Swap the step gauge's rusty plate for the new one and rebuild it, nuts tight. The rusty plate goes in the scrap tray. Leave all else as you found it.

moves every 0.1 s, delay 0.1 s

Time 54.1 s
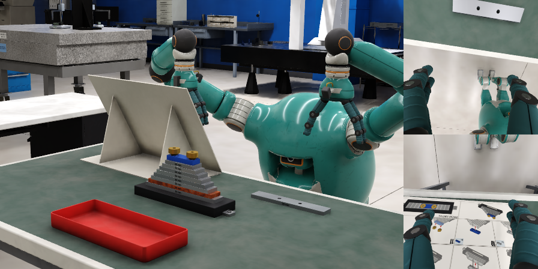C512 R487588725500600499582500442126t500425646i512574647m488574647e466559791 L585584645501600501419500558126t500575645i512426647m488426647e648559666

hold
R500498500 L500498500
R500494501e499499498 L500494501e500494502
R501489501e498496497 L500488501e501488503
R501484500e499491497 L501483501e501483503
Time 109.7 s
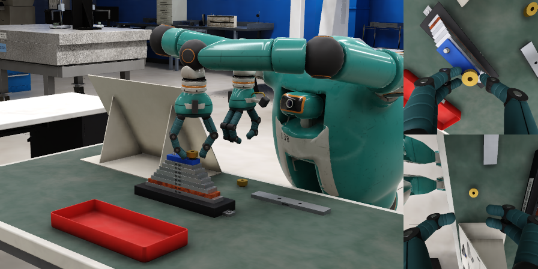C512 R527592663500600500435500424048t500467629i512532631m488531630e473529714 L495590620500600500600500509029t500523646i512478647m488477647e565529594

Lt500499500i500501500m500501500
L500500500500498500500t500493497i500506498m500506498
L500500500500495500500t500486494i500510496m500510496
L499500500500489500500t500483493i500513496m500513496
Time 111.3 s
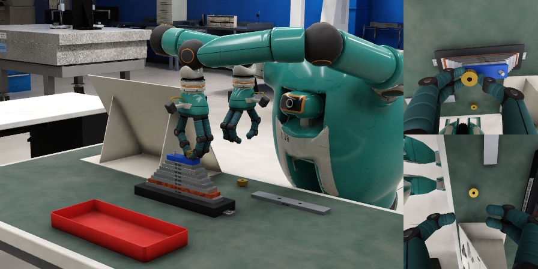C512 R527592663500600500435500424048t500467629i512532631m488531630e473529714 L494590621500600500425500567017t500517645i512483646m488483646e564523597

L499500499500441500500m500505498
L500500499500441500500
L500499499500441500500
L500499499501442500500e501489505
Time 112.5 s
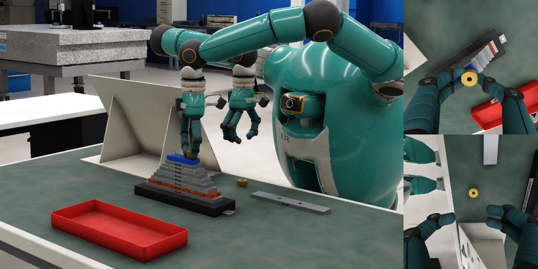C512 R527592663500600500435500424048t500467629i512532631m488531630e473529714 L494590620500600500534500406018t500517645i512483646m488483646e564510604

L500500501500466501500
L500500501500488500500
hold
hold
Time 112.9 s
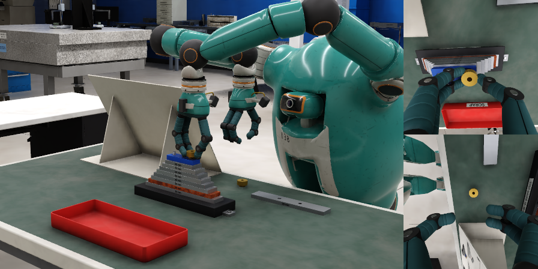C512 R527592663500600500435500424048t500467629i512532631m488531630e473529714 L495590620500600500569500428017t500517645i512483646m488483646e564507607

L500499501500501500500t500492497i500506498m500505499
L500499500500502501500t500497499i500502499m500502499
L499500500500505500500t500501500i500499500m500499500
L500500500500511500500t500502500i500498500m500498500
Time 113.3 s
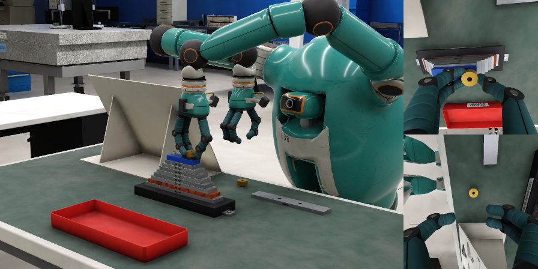C512 R527592663500600500435500424048t500467629i512532631m488531630e473529714 L495590620500600500567500426019t500518645i512482646m488483646e564507607

L500500500500530500500t500503500i500497500m500496500
L499500500499549500500t500503500i500495500m500495500
L499500500499556500500t500503500i500496500
L499500500500558500500t500503500m500498500
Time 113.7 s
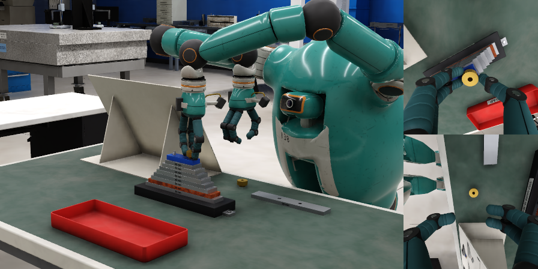C512 R527592663500600500435500424048t500467629i512532631m488531630e473529714 L494590620500600500521500402027t500522645i512478646m488478646e564509604

L500500499499559500500i500498500
L499500499499558500500m500499501
L499500500499558500500t500501500
L500501501499559500500
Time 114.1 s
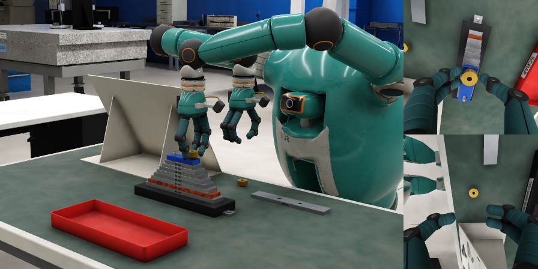C512 R527592663500600500435500424048t500467629i512532631m488531630e473529714 L494590620500600500438500422031t500525645i512476646m488477646e565514601

L500500501499559500500m500499500
L500500501499558499500e499507498
L499500501500558499500
L499500501500558500500
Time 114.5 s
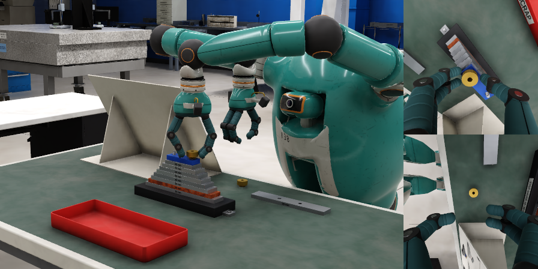C512 R527592663500600500435500424048t500467629i512532631m488531630e473529714 L494590620500600500400500498032t500525645i512476646m488476647e564519598

L501501501500559500500
L501500500499559500500
L500500500499558500500e500504498
L500500501500558500500
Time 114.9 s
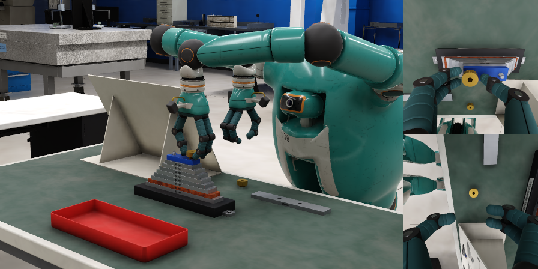C512 R527592663500600500435500424048t500467629i512532631m488531630e473529714 L494590620500600500436500576032t500525645i512476646m488475646e564523597

L501499501500559500500
L501499500499559500500
L501500499499558500500
L501501500500558500500
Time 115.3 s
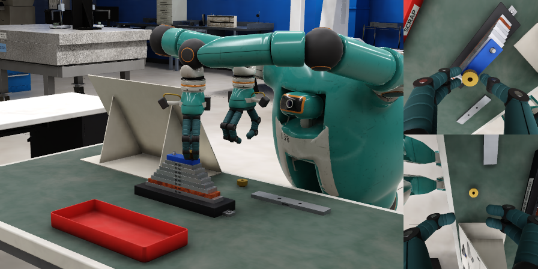C512 R527592663500600500436500424048t500467629i512532631m488531630e473529714 L494590621500600500518500598032t500525645i512476646m488475646e564525596

L501500499500559500500
L501500499499559500500e500503499
L500500499499558500500
L500500500499554500500
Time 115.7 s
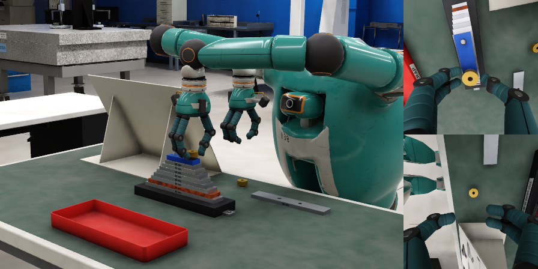C512 R527592663500600500435500424048t500467629i512532631m488531630e473529714 L495590620500600500587500548032t500525645i512476646m488475646e565528594

L500501500500534499500
L500500500500513500500
L500500500500502500500
hold
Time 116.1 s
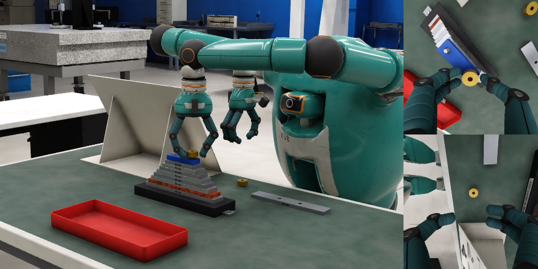C512 R527592663500600500435500424048t500467629i512532631m488531630e473529714 L495590620500600500600500509032t500525645i512476646m488475646e565529594

Lt500496500i500503500m500504500
Lt500495500i500504500m500505500
L500500500500499500500i500504500
Lt500496500i500504500m500505500
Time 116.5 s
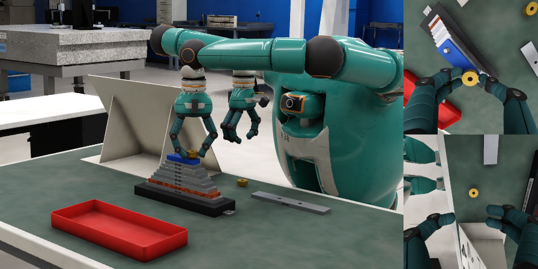C512 R527592663500600500435500424048t500467629i512532631m488531630e473529714 L495590620500600500600500509026t500521645i512479646m488479647e565529594

L500500500500498500500t500497499i500502499m500502499
L500500500500495500500t500487495i500509497m500510497
L500500500500489500500t500479490i500515494m500515494
L499499501500471500500t500481492i500514495m500513495
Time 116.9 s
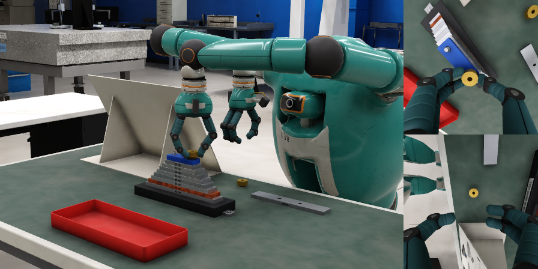C512 R527592663500600500435500424048t500467629i512532631m488531630e473529714 L495590620500600500599500515018t500518644i512482645m488483645e565529594

L499499501501452500500
L499499501501443501500e500492502
L499499500500441501500t500481491i500514495m500513495
L498499500500441500500
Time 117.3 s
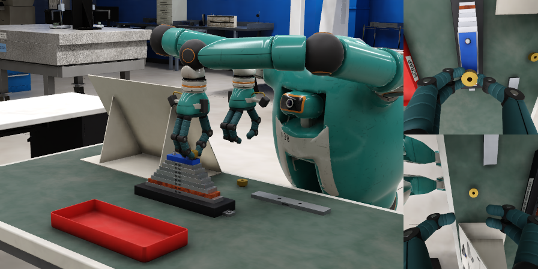C512 R527592663500600500435500424048t500467629i512532631m488531630e473529714 L495590621500600500565500576017t500517644i512483645m488484645e565528595

L498499500501442500500t500481492
L498499500501442500500t500482492i500513496m500512496
L498499499500441500500e501491503
L498499499500441500500
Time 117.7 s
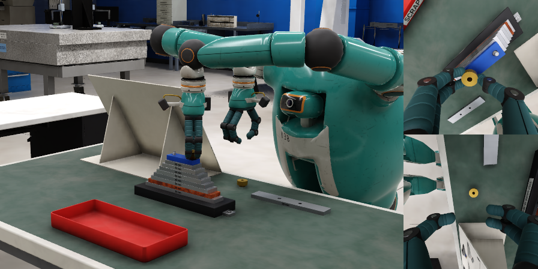C512 R527592663500600500435500424048t500467629i512532631m488531630e473529714 L494590621500600500483500599017t500517644i512483645m488484645e564525596

L499499499500441501500
L499499499501441501500t500484493i500512496m500511496
L499499498501442500500e500491504
L499499498501442500500t500485494i500511496
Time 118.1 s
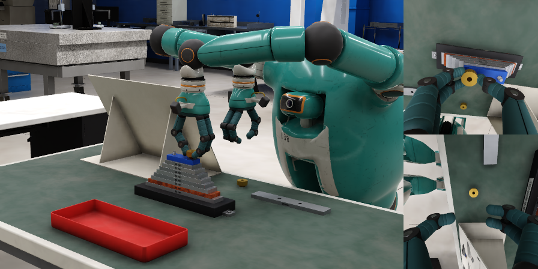C512 R527592663500600500436500424048t500467629i512532631m488531630e473529714 L494590621500600500413500549017t500517644i512483646m488484645e564522597

L500499499500441500500m500510496
L500499499500441500500t500486494
L500499499501441500500e499489506
L500499499501442501500t500486494i500510496
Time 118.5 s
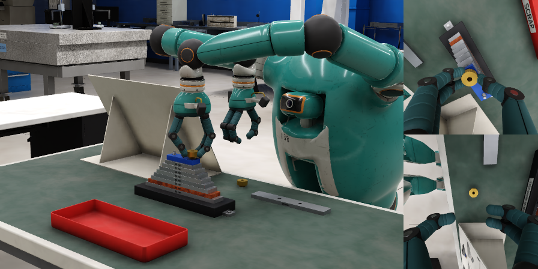C512 R527592663500600500435500424048t500467629i512532631m488531630e473529714 L494590620500600500407500464017t500517644i512482646m488484645e564518599

L501499499500442500500m500509497
L501499499500441500500
L501499500500441500500
L501499500501442500500
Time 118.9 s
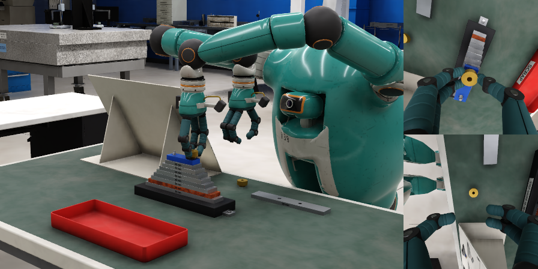C512 R527592663500600500435500424048t500467629i512532631m488531630e473529714 L494590620500600500469500405017t500517644i512482645m488484645e564514601

L501499500501442500500e499488509
L501499501500441500500
L501499501500445500500m500510496
L500499501501466500500
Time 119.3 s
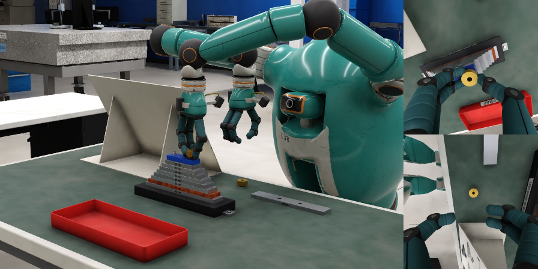C512 R527592663500600500435500424048t500467629i512532631m488531630e473529714 L494590620500600500553500415017t500517644i512482645m488484645e564509605

hold
hold
hold
Lt500492497i500506498m500505498
L500499500499502500500t500499500i500501500m500500501
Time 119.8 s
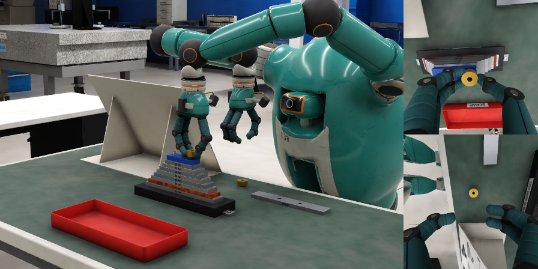C512 R527592663500600500435500424048t500467629i512532631m488531630e473529714 L494590620500600500568500427017t500517644i512482645m488484645e564508606

L500500500499505500500t500501500i500498500m500498500
L500500500500511500500t500502500i500497500m500497500
L500500500500529500500t500503500i500496500m500496500
L499500500500548500500t500503500i500497500m500497500
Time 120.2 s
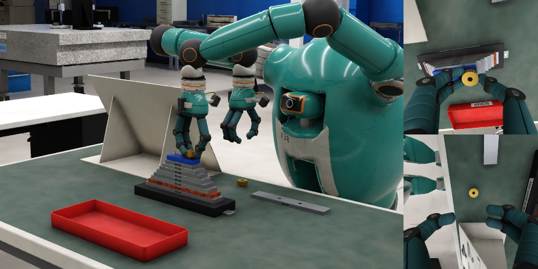C512 R527592663500600500435500424048t500467629i512532631m488531630e473529714 L494589620500600500557500418022t500520645i512480646m488482646e564508606

L499501500500557500500i500499500
L499500499499558500500
L500500499499558500500t500502500i500499500m500498500
L500500500499558500500m500497500
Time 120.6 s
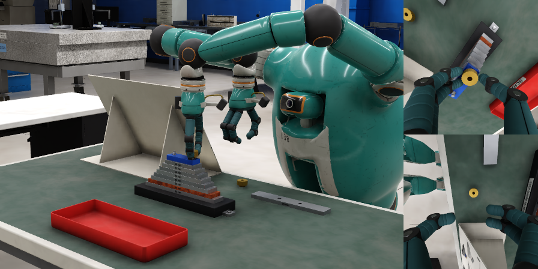C512 R527592663500600500435500424048t500467629i512532631m488531630e473529714 L494589620500600500477500403027t500523645i512478646m488479646e564513602

L500500501500559500500t500502500i500498501m500497501e500508495
L499500501500559500500
L499500501499558500500
L500500501499558500500
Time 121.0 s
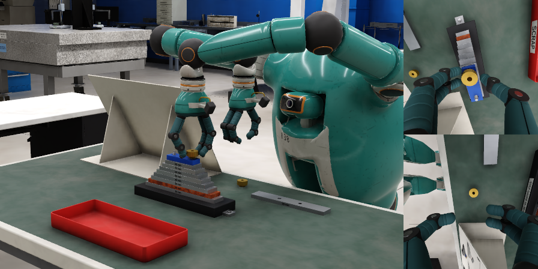C512 R527592663500600500435500424048t500467629i512532631m488531630e473529714 L494590620500600500410500456032t500525645i512476647m488476647e565517599

L500500501499559500500
L500501500499559500500
L500500500499558500500e499506498
L500500501500558500500
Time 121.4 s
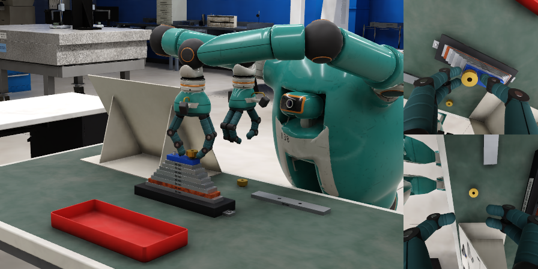C512 R527592663500600500435500424048t500467629i512532631m488531630e473529714 L494590620500600500409500542032t500525645i512476647m488476647e564521597

L501500501500559500500
L501501500499559499500
L500499500499558500500
L501500501500558500500
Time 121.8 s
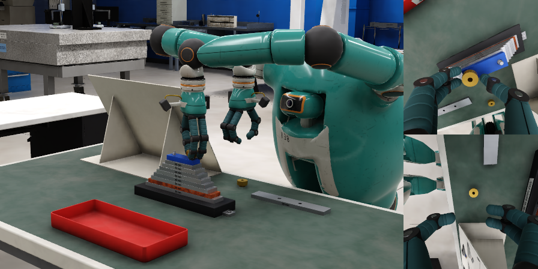C512 R527592663500600500435500424048t500467629i512532631m488531630e473529714 L494589621500600500475500597032t500525645i512476647m488476647e564524596

L501500500500558500500e501504497
L501500499499559500500
L501500499499559500500
L501499499499558500500
